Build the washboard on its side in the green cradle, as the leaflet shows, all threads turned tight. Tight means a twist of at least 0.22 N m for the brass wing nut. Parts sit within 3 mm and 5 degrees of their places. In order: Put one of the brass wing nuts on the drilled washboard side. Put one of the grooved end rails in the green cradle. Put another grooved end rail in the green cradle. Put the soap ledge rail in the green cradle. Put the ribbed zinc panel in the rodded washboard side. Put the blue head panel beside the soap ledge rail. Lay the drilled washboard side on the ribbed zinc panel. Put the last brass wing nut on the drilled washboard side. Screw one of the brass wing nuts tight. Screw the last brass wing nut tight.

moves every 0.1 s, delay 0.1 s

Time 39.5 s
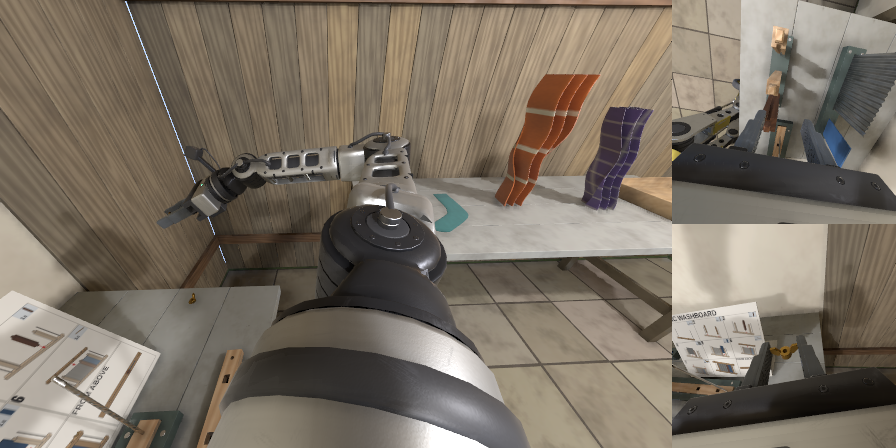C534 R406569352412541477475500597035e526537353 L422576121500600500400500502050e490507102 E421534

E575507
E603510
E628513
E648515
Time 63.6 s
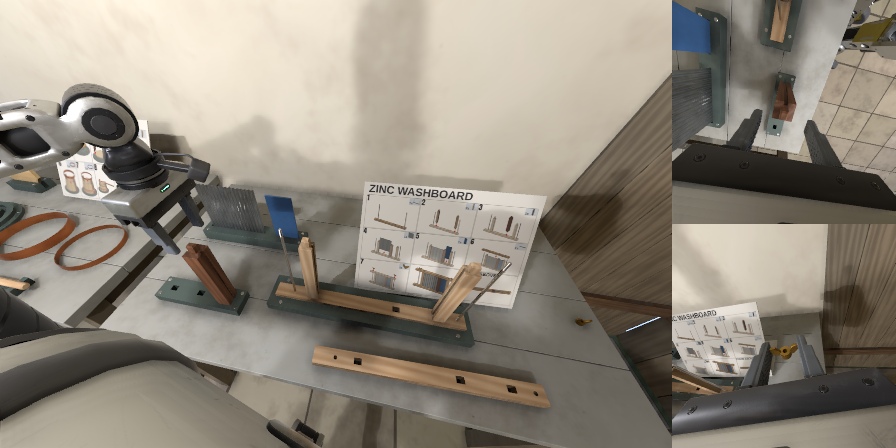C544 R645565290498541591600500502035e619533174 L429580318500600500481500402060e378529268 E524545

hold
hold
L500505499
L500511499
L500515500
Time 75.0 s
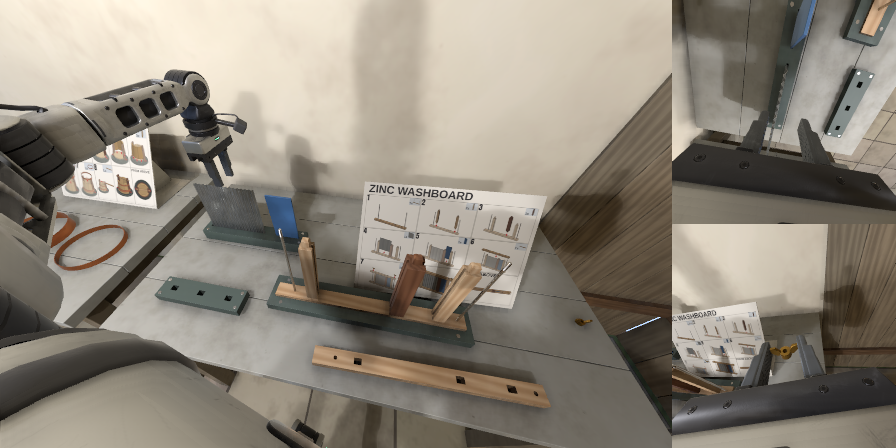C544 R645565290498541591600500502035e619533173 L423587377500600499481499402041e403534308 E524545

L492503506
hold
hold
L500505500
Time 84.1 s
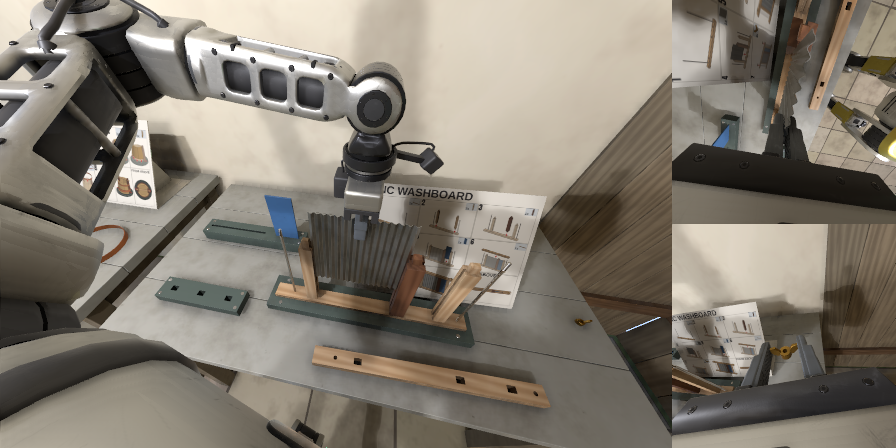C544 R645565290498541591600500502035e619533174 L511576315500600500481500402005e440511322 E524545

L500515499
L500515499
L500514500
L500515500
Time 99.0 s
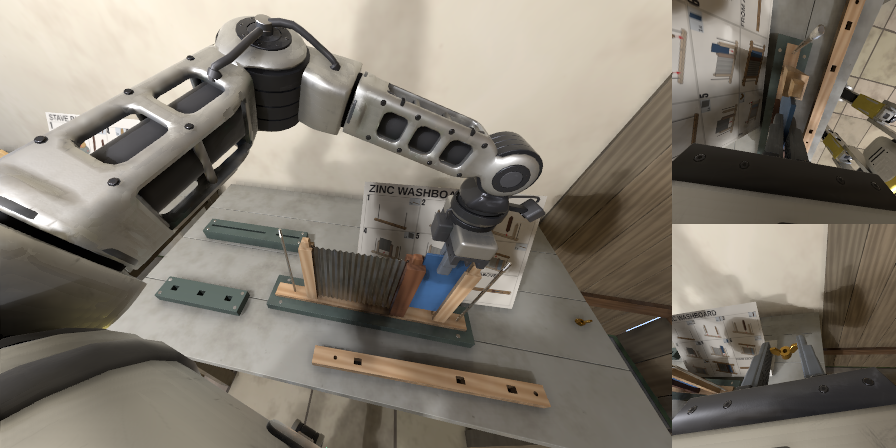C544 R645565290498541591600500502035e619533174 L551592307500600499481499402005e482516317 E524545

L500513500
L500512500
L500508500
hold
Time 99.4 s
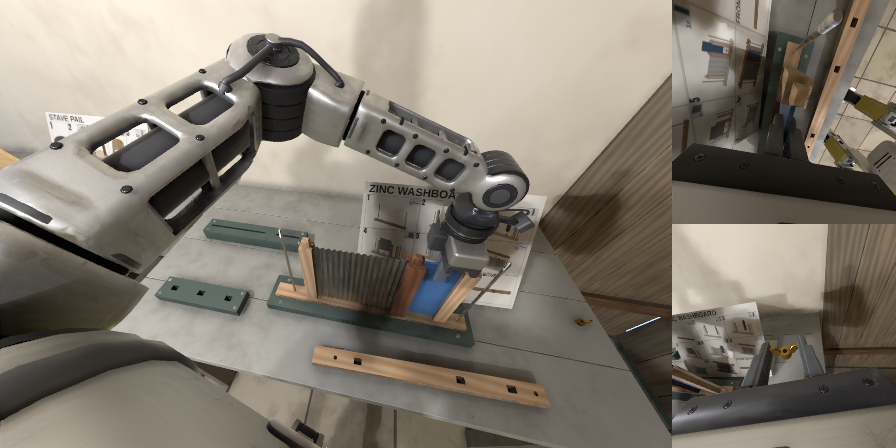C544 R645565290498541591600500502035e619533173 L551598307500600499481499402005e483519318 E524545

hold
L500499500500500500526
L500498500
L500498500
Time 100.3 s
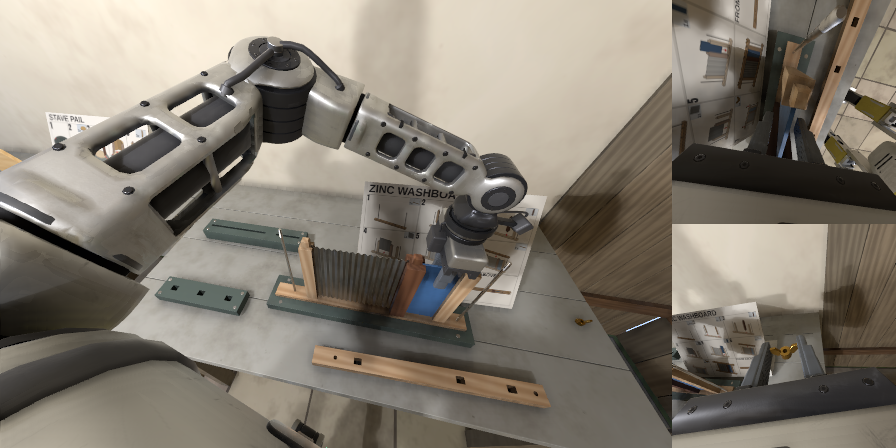C544 R645565290498541591600500502035e619533173 L551598307500600499481499402031e483519318 E524545

L500480500
L500466500
L500457498e495476496
L501457487
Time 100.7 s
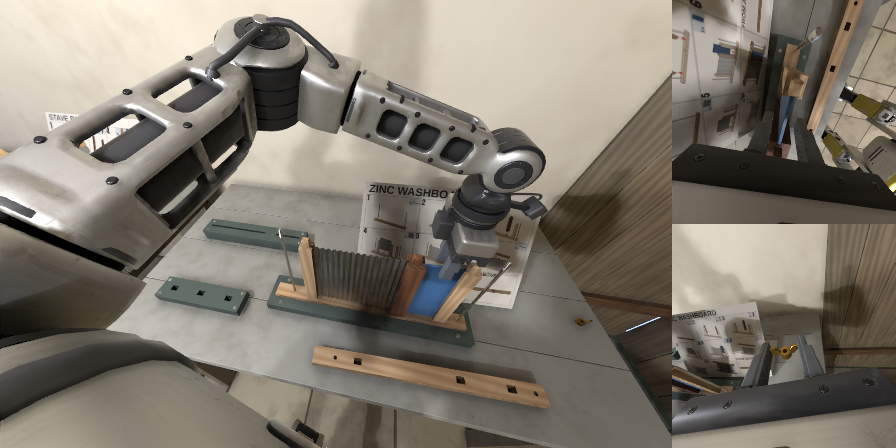C544 R645565290498541591600500502035e619533173 L551587307500600499481499402031e482515317 E524545

L501464473500499500514
L500482461
L497501455501499501515e510490491
L495520456500499501500e514498492
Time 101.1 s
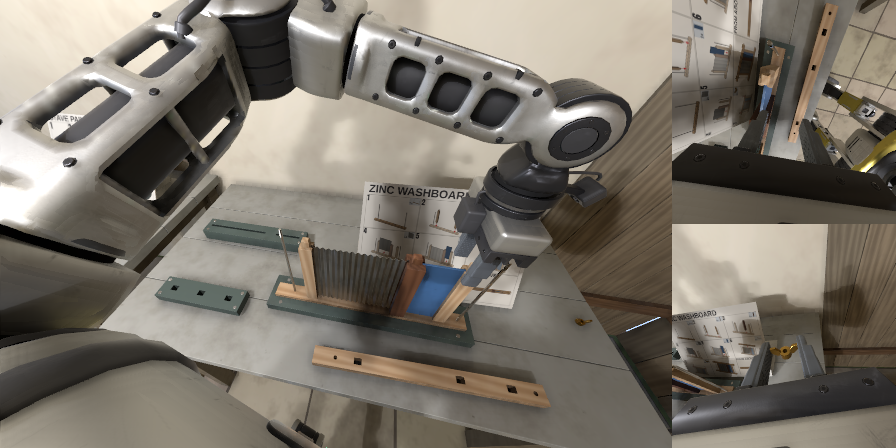C544 R645565290498541591600500502035e619533174 L551575295500600499482500402058e482506315 E524545

L495532462500499500500e515506494
L495542470e516514496
L496547477e516519497
L496550484499499500500e516524498
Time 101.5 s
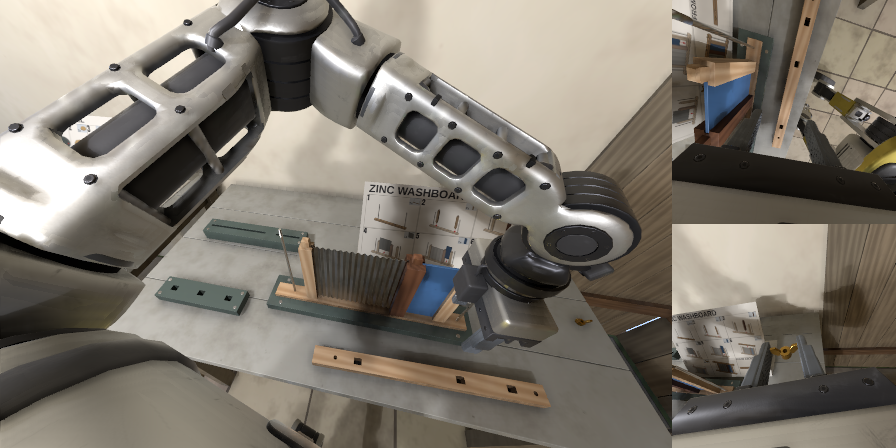C544 R645565290498541591600500502035e619533173 L549590280500600500483500401060e488508311 E524545

L497551490e514525498
L498552495
L499553498
L499550500e506542501
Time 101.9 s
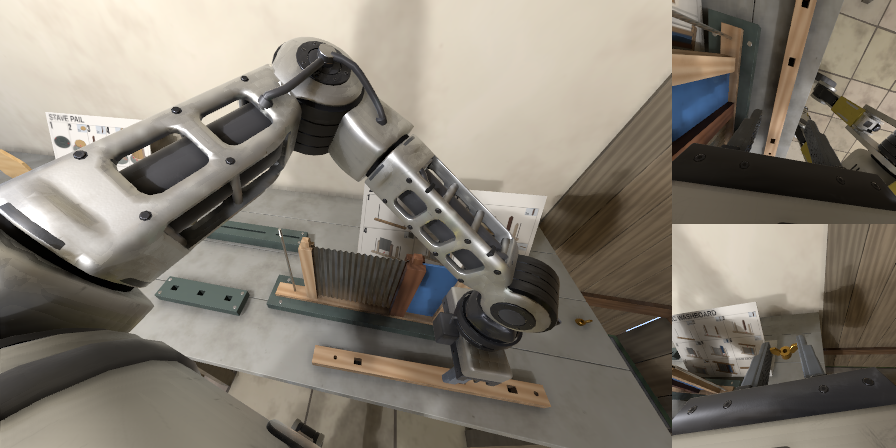C544 R645565290498541591600500502035e619533173 L548615275500600499484499401060e496523310 E524545

L499546502e499545503
L499535502e498538501
L500523502e498523500
L501511501e500510499
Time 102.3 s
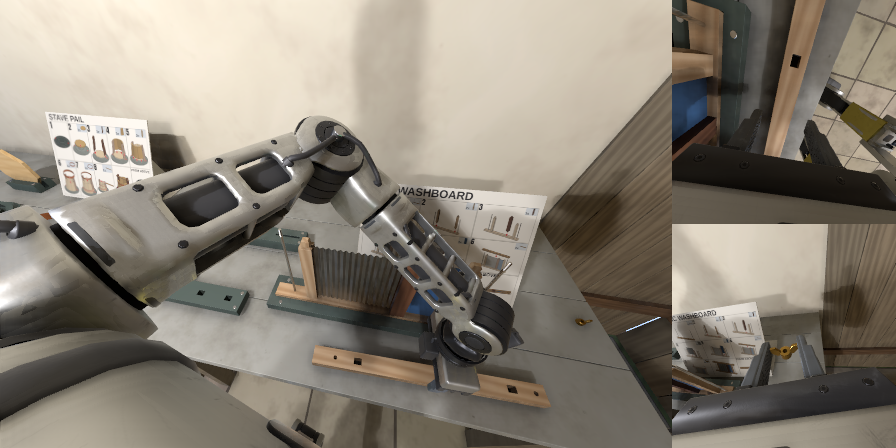C544 R645565290498541591600500502035e619533173 L547630276500600499484499401060e496536311 E524545

L500504500e501504499
L500500500501499500500e501501499
hold
hold
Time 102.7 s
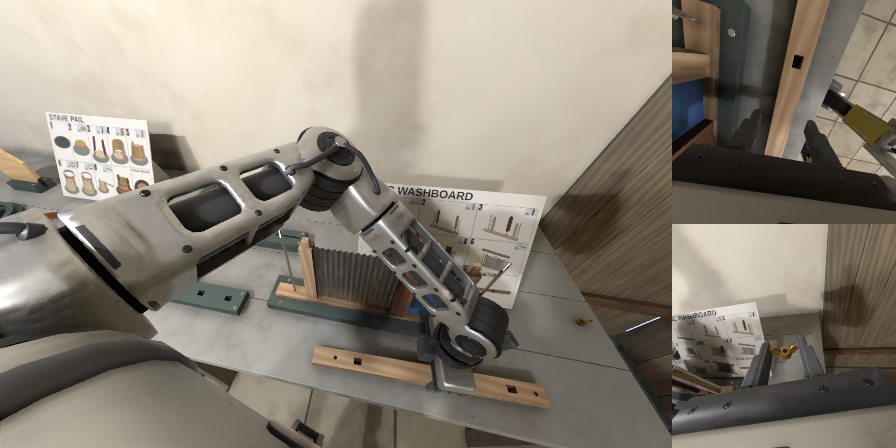C544 R645565290498541591600500502035e619533173 L547632276500600500484500401060e496539310 E524545

L500509500e496512501
L500518500e496523499
L500524500e497524497
L500524500e497524496
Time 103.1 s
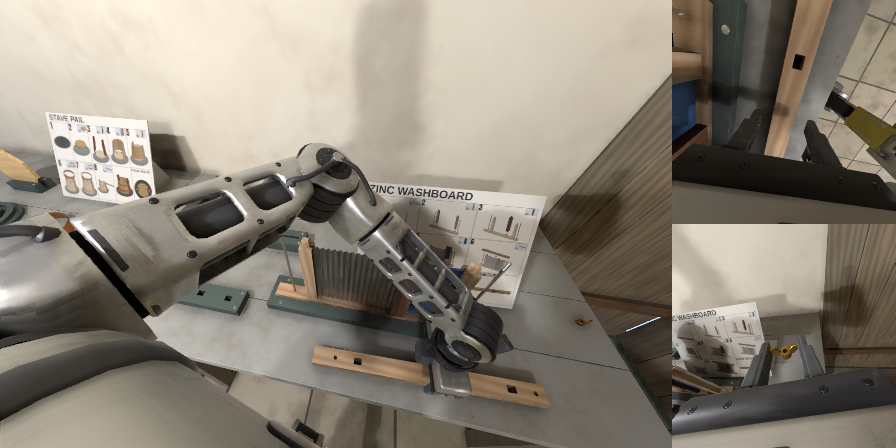C544 R645565290498541591600500502035e619533173 L547637276500600500485500401060e495544310 E524545

L500521499e495524496
L500517500
L500510500
L500504500
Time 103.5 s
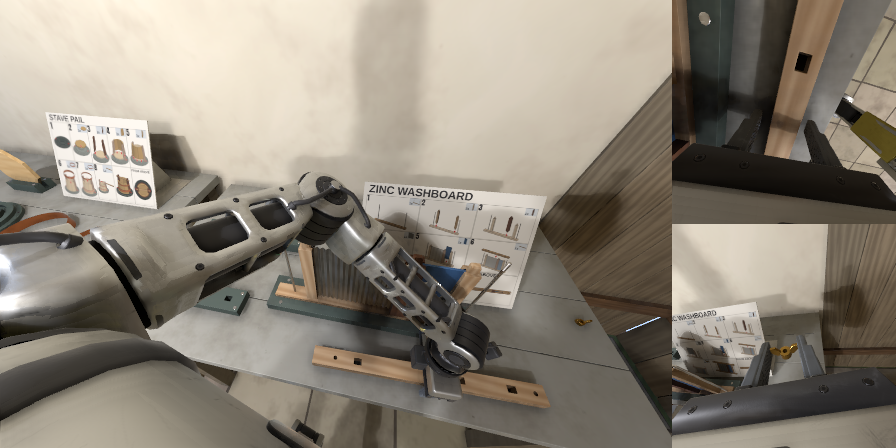C544 R645565290498541591600500502035e619533173 L547645276500600500485500401060e494554308 E524545

hold
L500500500500500500460
L500500500500500500460
L500500500500500500460
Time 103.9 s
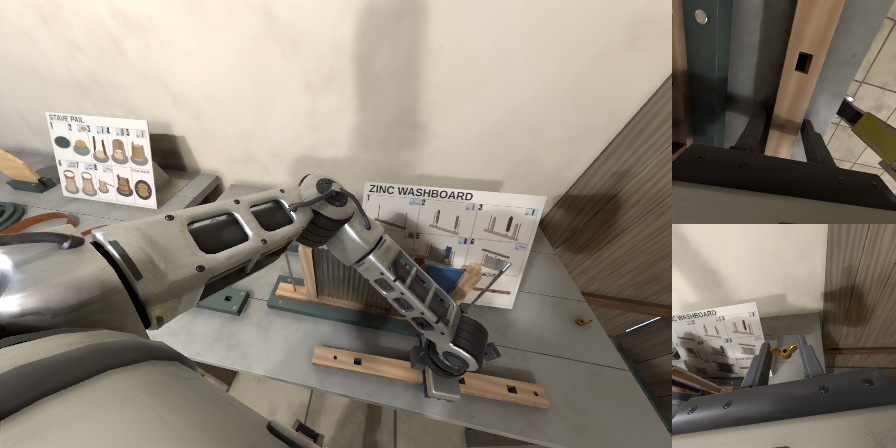C544 R645565290498541591600500502035e619533173 L547646276500600500485500401036e494554308 E524545

L500500500500500500490
L500500500500500500490
L500500500500500500490
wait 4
L500491500
L500482500
L499472500
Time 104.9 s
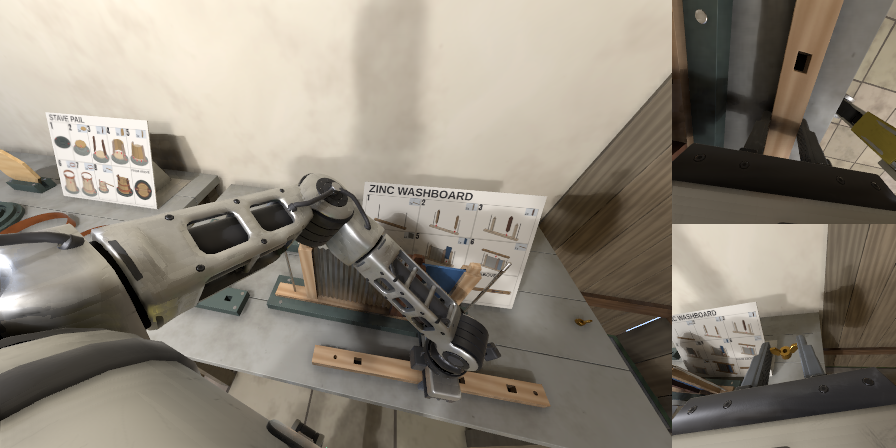C544 R645565290498541591600500502035e619533173 L547645276500600500484500401036e494554308 E524545

L497465500
L495457501
L492452503500501500500e490469513
L490449505e487467513
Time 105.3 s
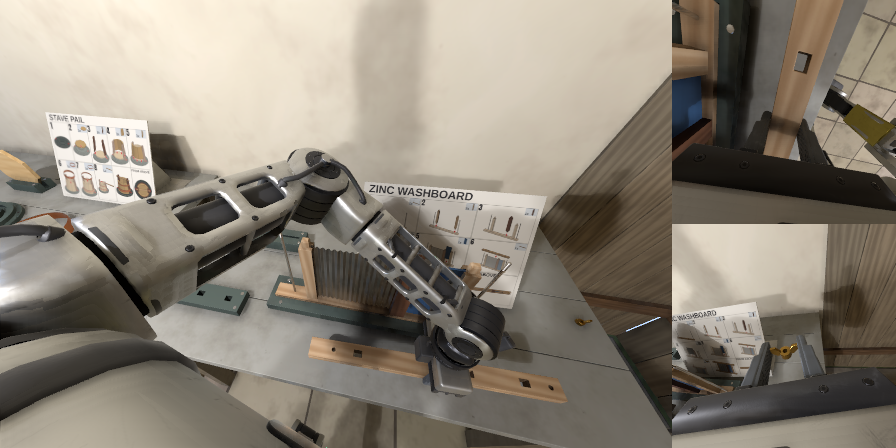C544 R645565290498541591600500502035e619533173 L546627276500600500484500401036e490541314 E524545

L489449506e485466512
L487450509e481468511
L486451511e479470510
L485452515e476472509
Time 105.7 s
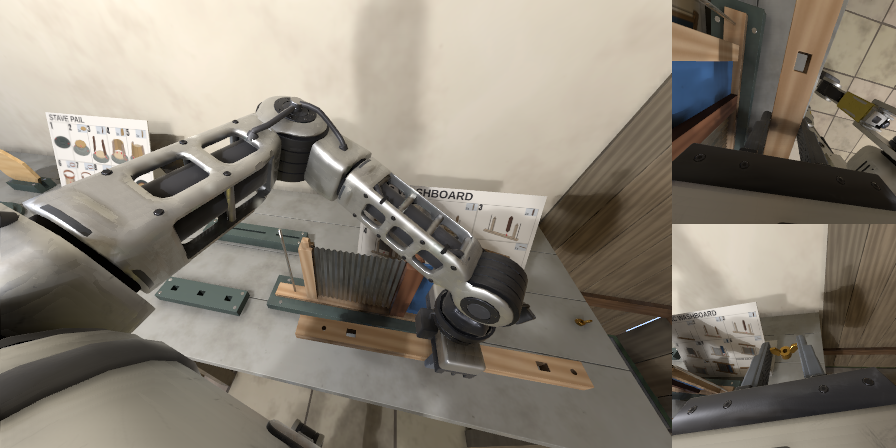C544 R645565290498541591600500502035e619533173 L541608279500600500484500401036e485531318 E524545

L483454518e471473509
L481456522499501500500e467476508
L480459525
L479463529
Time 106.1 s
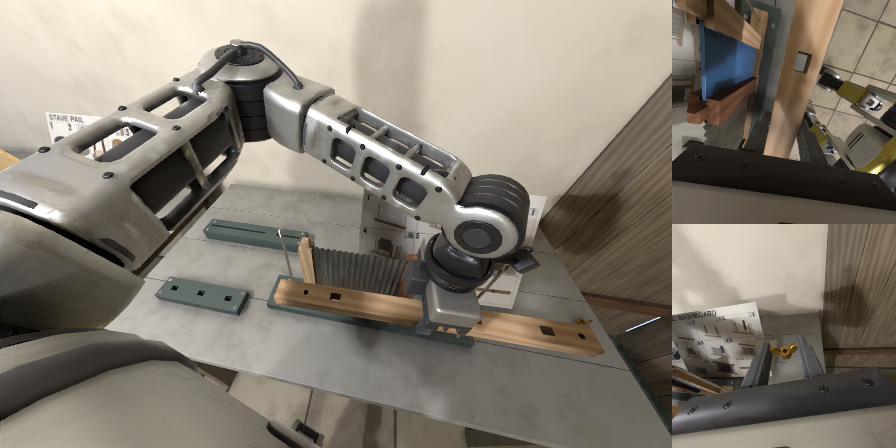C544 R645565290498541591600500502035e619533173 L534589287500600500483500402036e472519322 E524545

L478466532
L478471537
L479478539501501501500
L484490536
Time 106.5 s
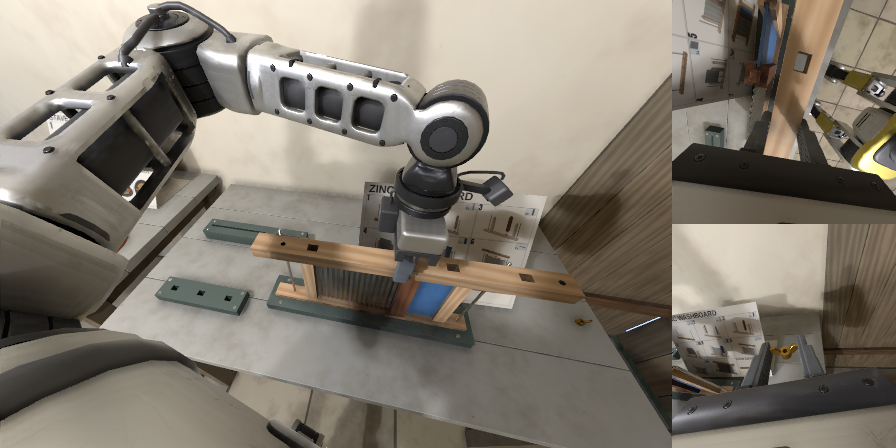C544 R645565290498541591600500502035e619533174 L525574300500600500482500402036e456514324 E524545

L491501530
L497509519500500500500
L499512507e497504501
L500508501
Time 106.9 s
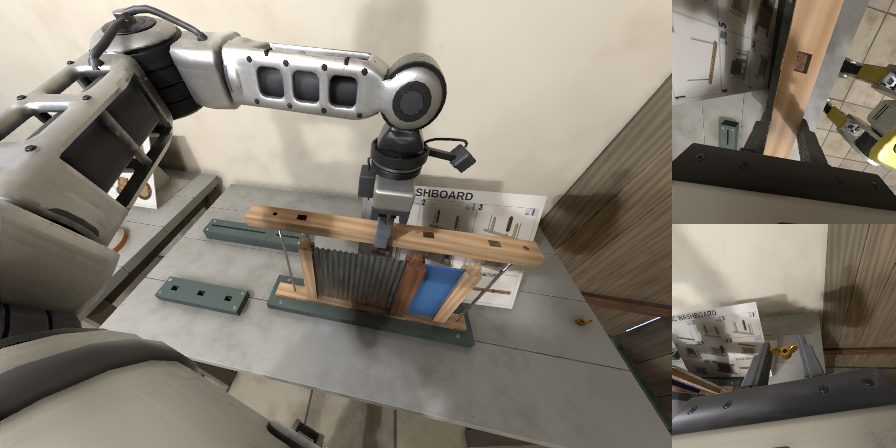C544 R645565290498541591600500502035e619533173 L520573313500600500481500402036e449515324 E524545

hold
hold
hold
L500500499
L500502499
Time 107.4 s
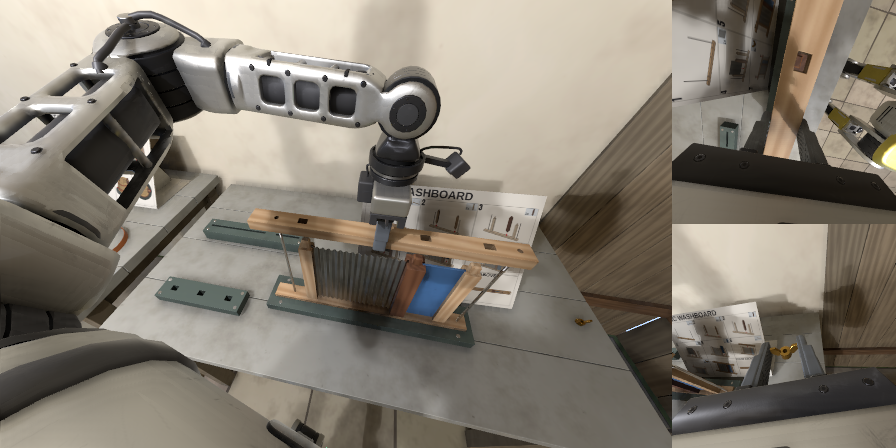C544 R645565290498541591600500502035e619533173 L520576313500600500481500402036e449516324 E524545

L500504499
L500505500
L501505500
L501504500
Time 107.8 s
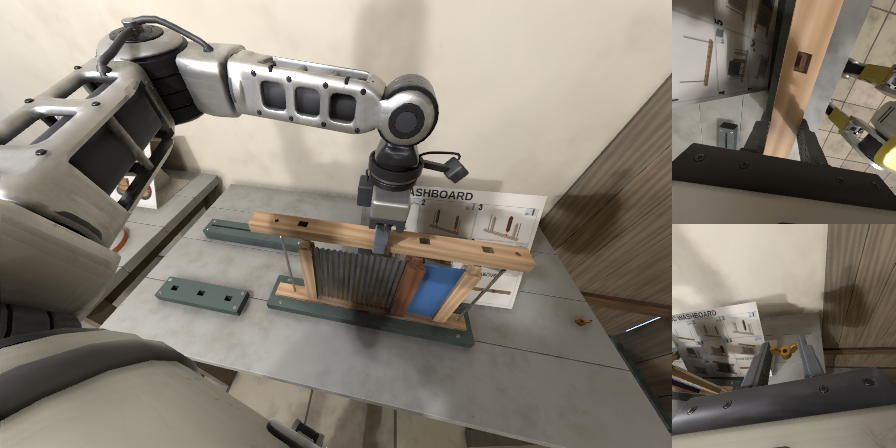C544 R645565290498541591600500502035e619533173 L520578313500600500481500402036e449517324 E524545

L500504500
L500504500
hold
L500500500
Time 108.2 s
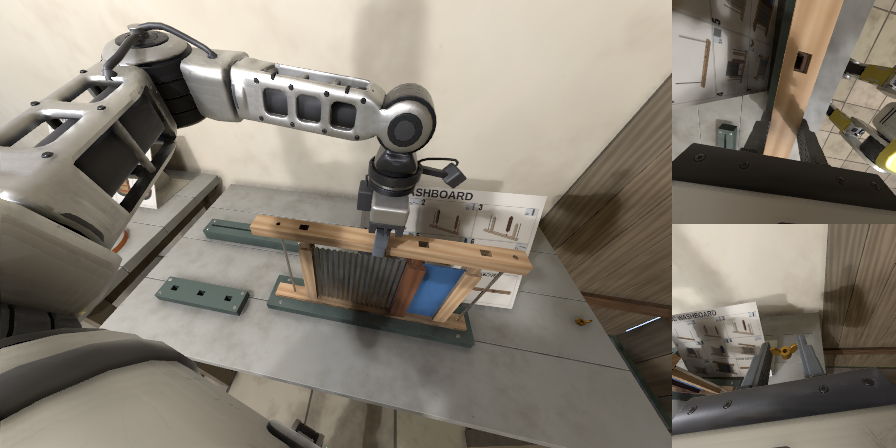C544 R645565290498541591600500502035e619533173 L520580313500600500481500402036e449518325 E524545

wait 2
L500501500
L500503500
L500505500
L500505499
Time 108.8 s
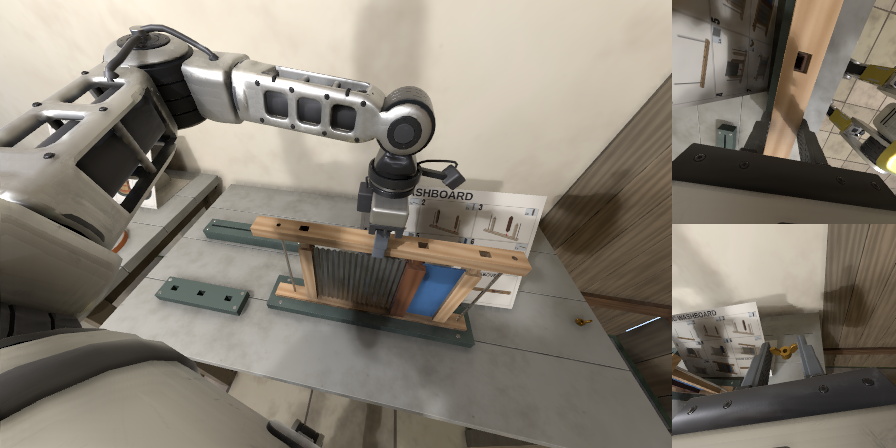C544 R645565290498541591600500502035e619533173 L520581313500600500481500402036e449519325 E524545

L499505499
L500505500
L500505500
L500505500
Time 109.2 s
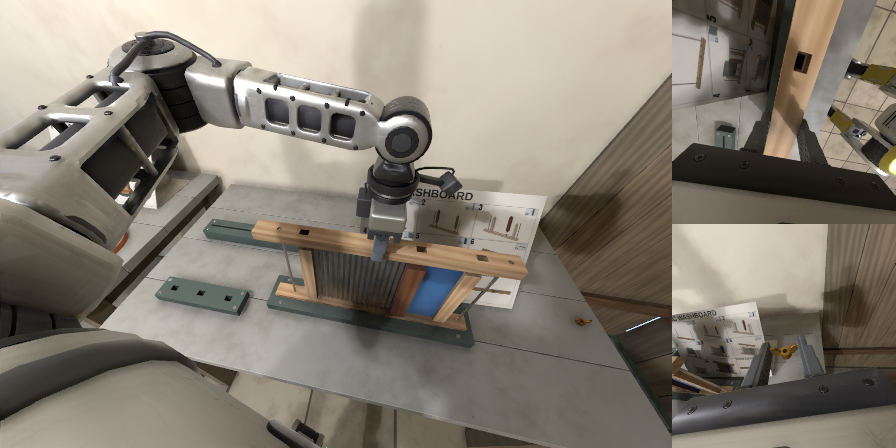C544 R645565290498541591600500502035e619533173 L520583313500600500481500402036e449520325 E524545

L500505500
L500505500
L500505500
L500505500
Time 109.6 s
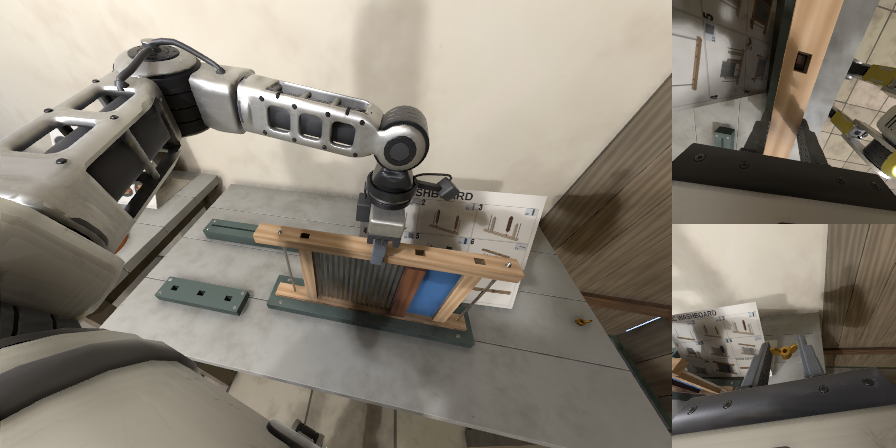C544 R645565290498541591600500502035e619533173 L520586313500600500481500402036e450521325 E524545

L500505500
hold
hold
L500500500500500500519
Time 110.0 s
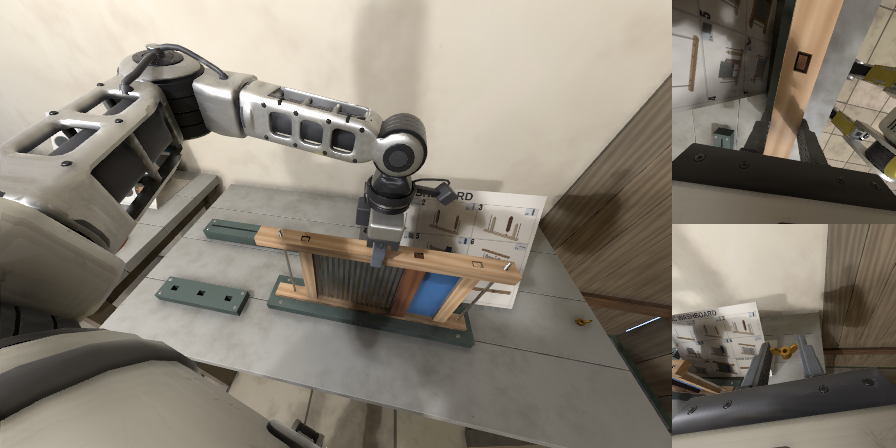C544 R645565290498541591600500502035e619533174 L520587313500600500481500402036e450522325 E524545

L500499500
hold
hold
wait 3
R491500502500498500500 L500491500
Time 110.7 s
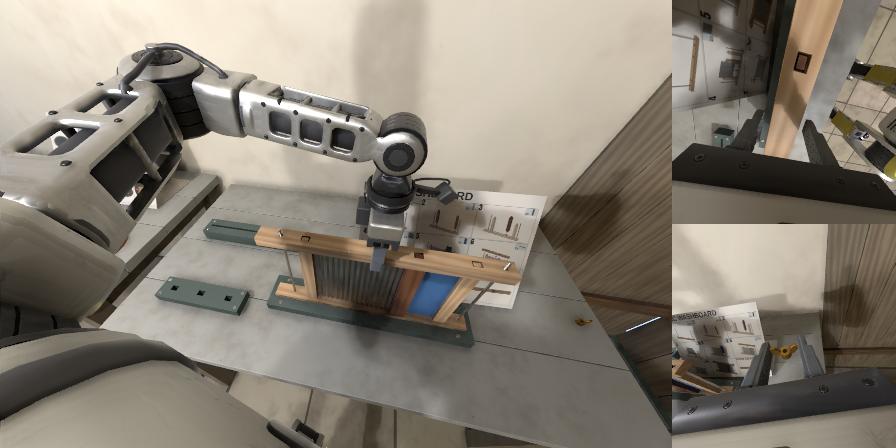C544 R645565290498541591600500502035e619533173 L520587313500600500481500402055e450522325 E524545

R480500504499496500500 L498482500e497488498
R466499507498494499500 L490475502500497500500
R455499509498491499500 L479473504500493500500
R448499510498490500500 L466475506500489500500
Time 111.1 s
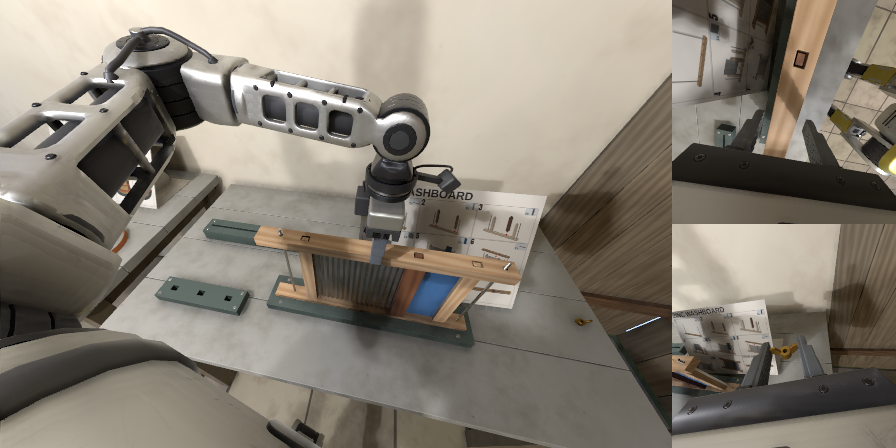C544 R635565292492543590600499509035e619533174 L517579314500600500484500401055e444516324 E524545

R446500510498489500500 L456479508500486500500
R445499511498489500500 L452484509500483500500
R445500511498489500500 L451489510500481500500e449498483
R445500511499489500500 L450493510499479500500
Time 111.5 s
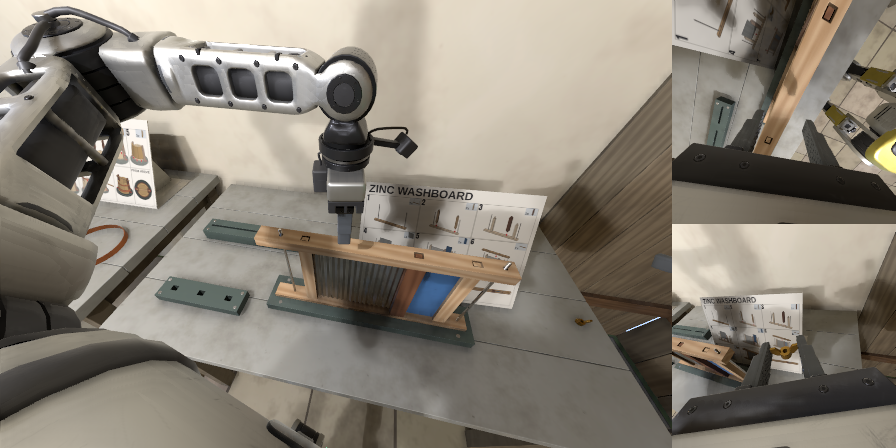C544 R615564296480545587597500523035e621532177 L501571317500600501503501400055e429515321 E524545

R446500510499489500500 L450496510499478500500
R446500510499489499500 L449499510500477501500
R445500511499489499500 L449500510500476501500
R445500511499489500500 L449500510500476500500
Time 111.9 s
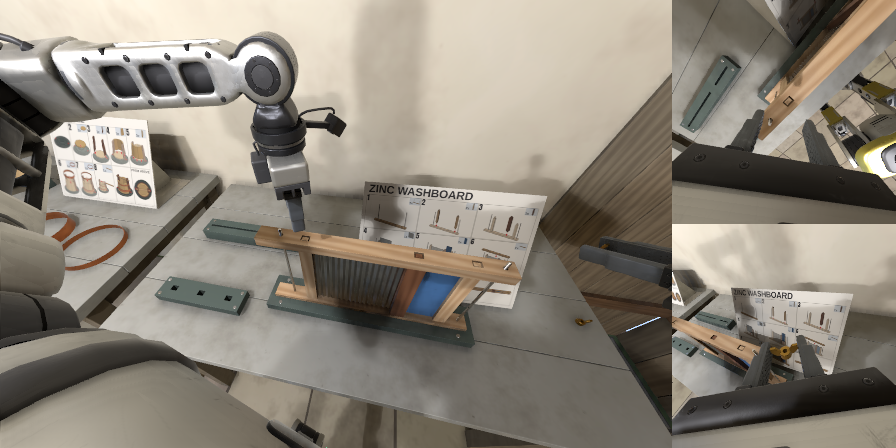C544 R591564301467547582592499538035e624532185 L480569321501600500535500406055e408518311 E524545

R446500510499489501500 L449500510500476500500
R446500510500489501500 L449500510500476501500
R446501510500489500500 L450500510500477501500
R446501510500489500500e500490547 L452501510500478500500e486510482
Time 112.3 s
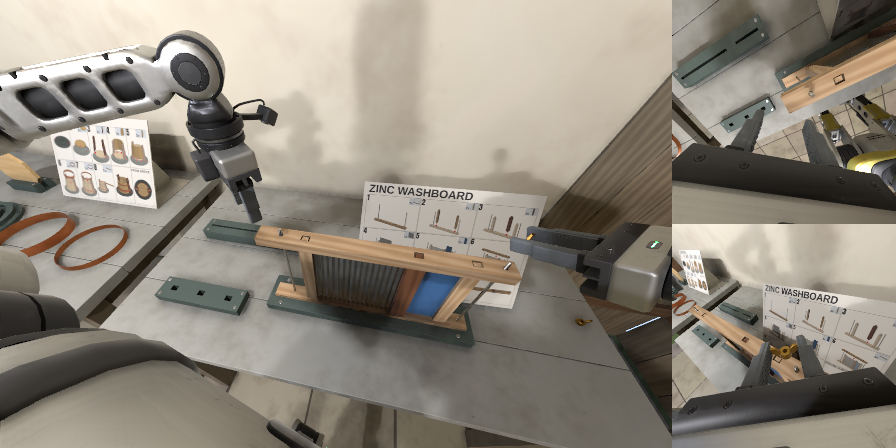C544 R568564305454547575585500553035e627533200 L458569325501600500566500424055e392525297 E524545

R446501510500490500500e497490549 L456501509500479500500e483512472
R447501510500490500500e493497549 L465501506500484500500e488509477
R447502509500489501500e490505549 L477500504500490500500e493507486
R447501510500489501500e486505549 L489499503500495501500e498503494
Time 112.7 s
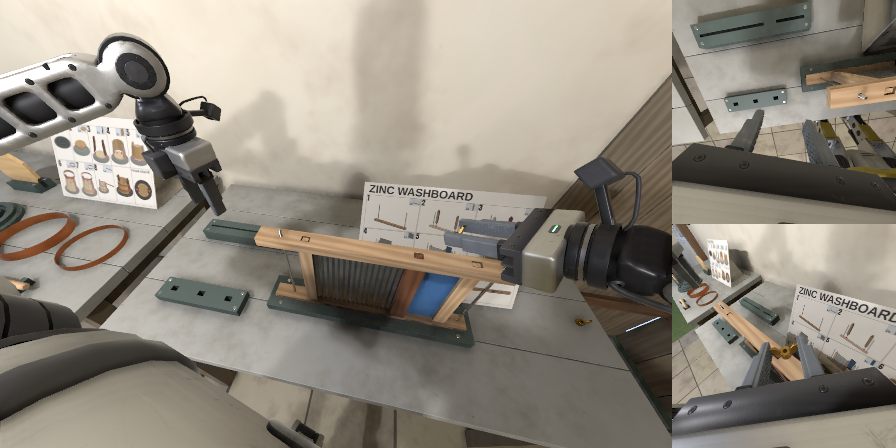C544 R542565310441548565574500567035e625531226 L438569329501600500586499448055e384531284 E524545

R447502510500489501500e482506548 Le500501499
R447502509501489501500e479506546
R447502509501490501500e476506544
R447502509501490502500e471506543
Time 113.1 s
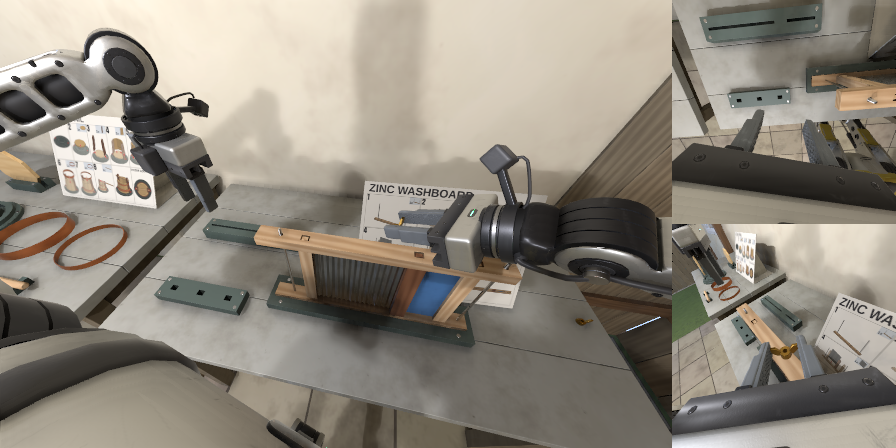C544 R519566314430547555562501578035e615533247 L436569329500600500587500451055e383531283 E524545

R447502510501490502500e468503541
R447503509501489502500e466502538
R447502510502489501500e463496536
R448502510502490501500e460494533
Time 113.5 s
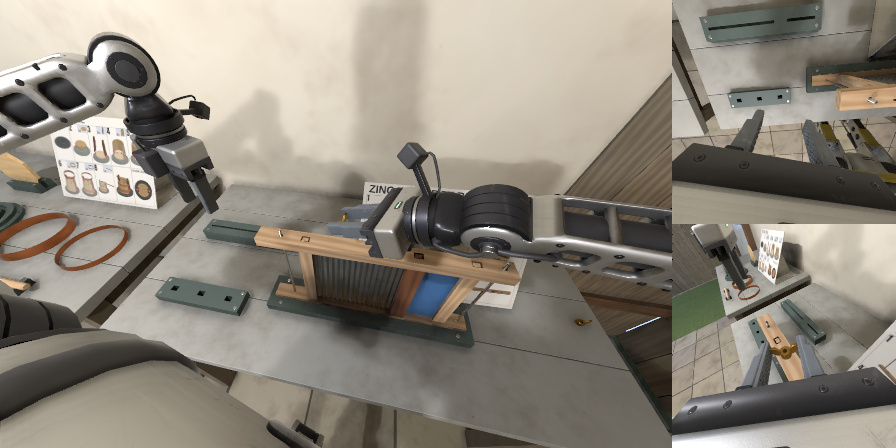C544 R495567318421544543549501587035e600534264 L436569329500600500587500451055e383531283 E524545

R449503509501490502500e459493529 Le500500499
R456503508501491502500e463496523
R467505507501493502500
R481507505501496501500
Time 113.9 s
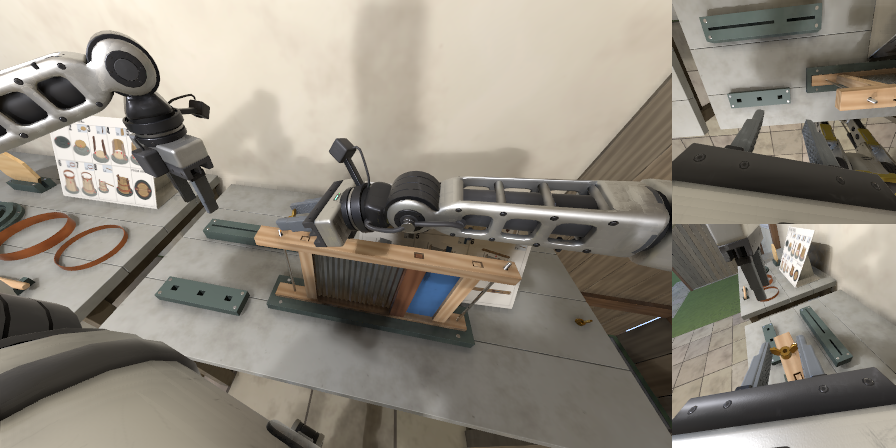C544 R475568321415542533536501593035e585533274 L437569329500600500587500451055e384531283 E524545

R492509502
R498506501
hold
hold
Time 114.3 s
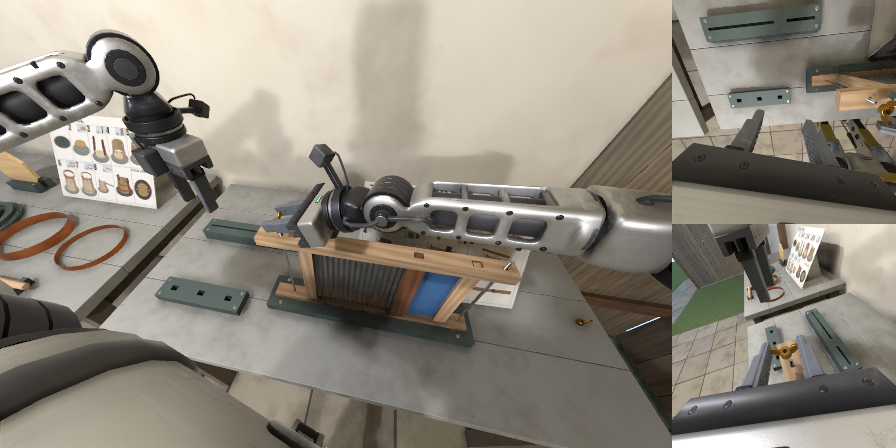C544 R471571322414541531534501594035e582536275 L437569329500600500587500451055e383531283 E524545

R501500500
hold
R501502501
R501504501
R501506501
R501506501
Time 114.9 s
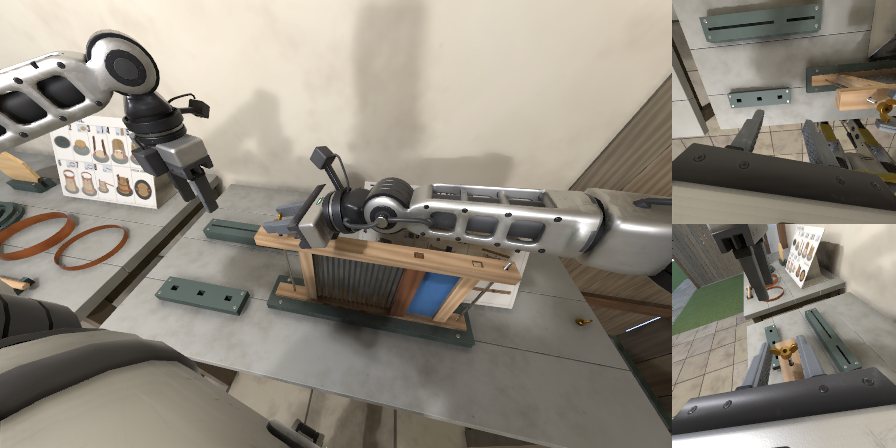C544 R471572323414541531534500594035e582537274 L437569329500600500587500451055e383531283 E524545

R500506501
R500505501
R500505500
R500505500
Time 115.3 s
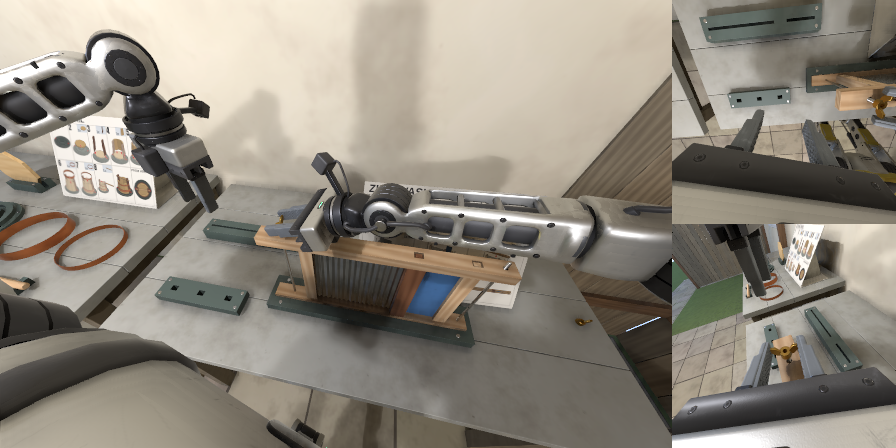C544 R471575323414541531534501594035e582539274 L437569329500600500587500451055e383531283 E524545

R500505500
R500505500
R500505500
R500505500
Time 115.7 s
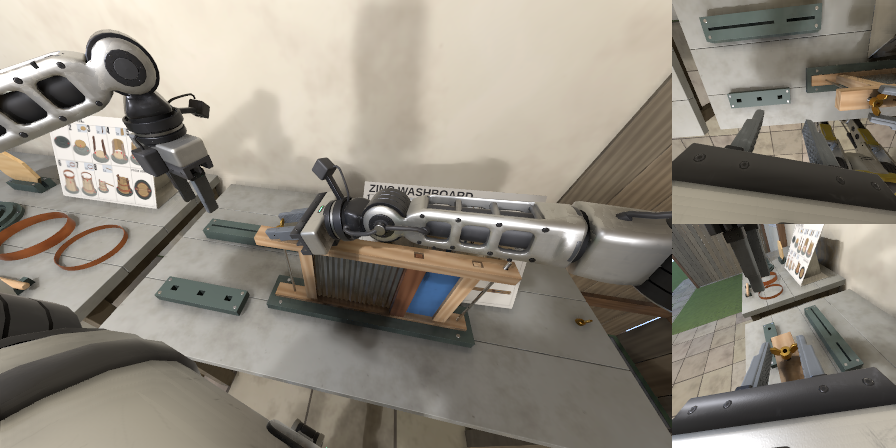C544 R472577323414541531534500594035e582541274 L437569329500600500587500451055e383531283 E524545

hold
hold
R500501500
R500500500500500500519
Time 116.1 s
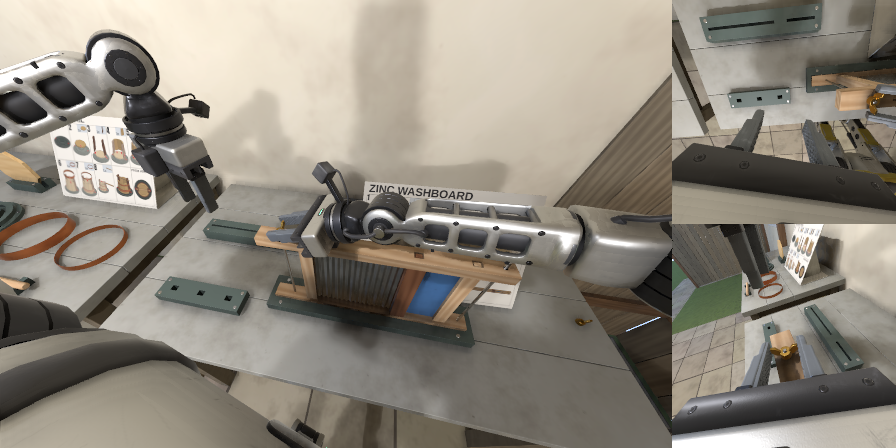C544 R471578323414541531534500594035e582541274 L437569329500600500587500451055e383531283 E524545

R500499500
R500498500
R500498500
hold
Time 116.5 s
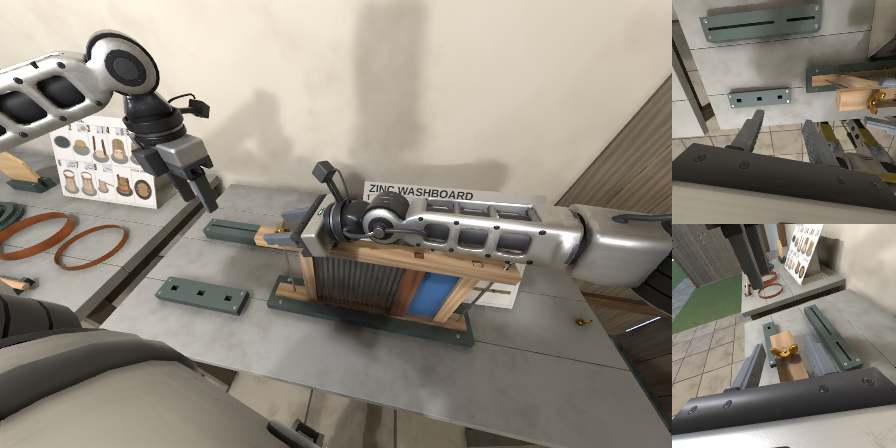C544 R471578323414541531534500594054e582541274 L437569329500600500587500451055e383531283 E524545

hold
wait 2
R500491500 L504501499500494500500
R503482500 L509502498500487500500
R515479502498502499500 L515503497500480500500
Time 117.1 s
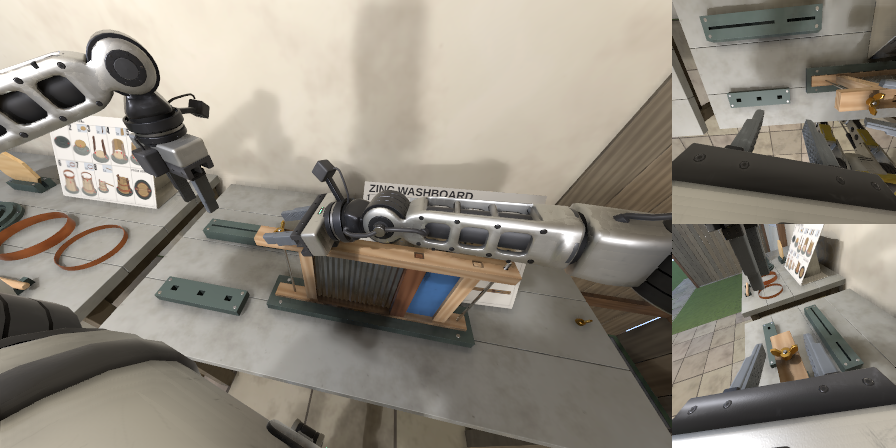C544 R471576323414541531534500594054e582540274 L437569329500600500589500454055e384531284 E524545

R530483505495505497500 L521504496500474500500
R544489507494507496500 L526503495500470500500
R552495507493507495500 L529502494500468500500
R555499507493508495500 L531502494500467499500
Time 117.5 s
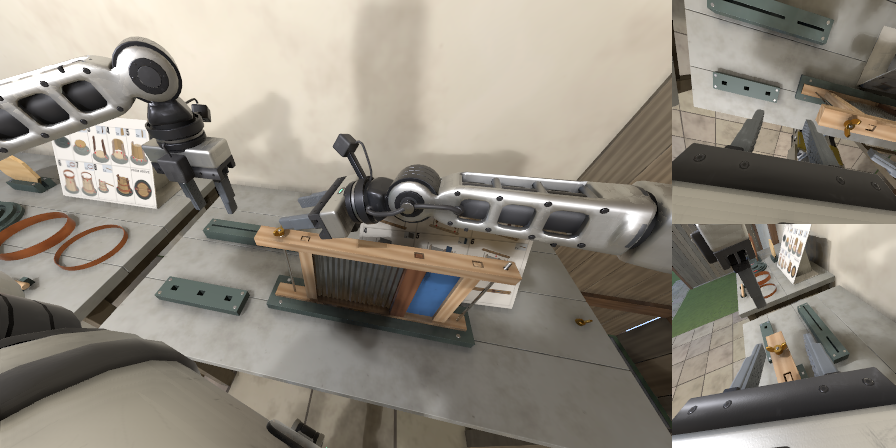C544 R486569325419547534541505591054e594533268 L447571327500600500600500494055e388529291 E524545

R555501506493508495500 L532501494500467499500
R555503505493508495500 L531500494500468500500
R556504504493509495500 L531500494500468500500
R556505503493509495500e523491476 L529500494500467499500e519490519
